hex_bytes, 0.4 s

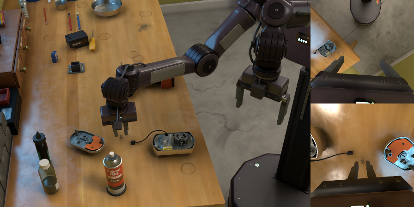R -145 1037 1037, -2 99 14, -99 1 -17, 22. L 258 804 873, 0 100 0, 81 0 -59, 110. Camera 1070, -2 66 75, 100 3 0

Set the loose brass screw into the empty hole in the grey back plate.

8147F7859811801801CC18068027FC800800801000
